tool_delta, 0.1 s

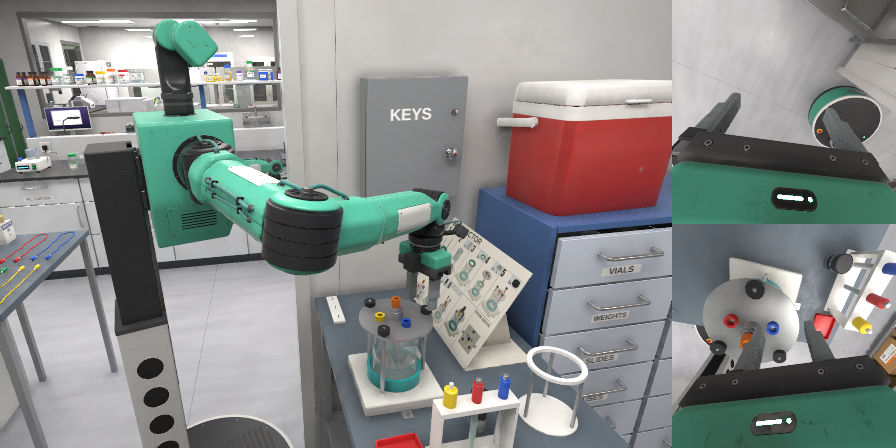R 179 473 801, 0 100 -3, 54 -2 -84, 52. L -284 605 1827, 0 100 0, 44 0 -90, 110. Base. Camera 736, -1 35 94, 100 2 0

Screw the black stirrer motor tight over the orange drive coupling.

R509525517499499480500 L500500500 B500500500
